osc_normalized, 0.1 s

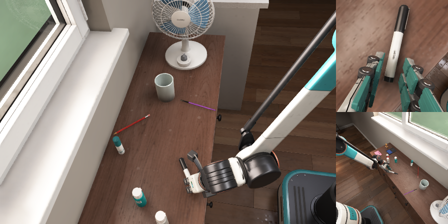R 676 219 38, 31 -26 -91, -85 -51 -15, 32. Camera 608 588 931, 19 -58 -79, -98 -19 -9

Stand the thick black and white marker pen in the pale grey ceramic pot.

[0.005, -0.006, -0.018, 0.000, 0.000, 0.000, 0.47]
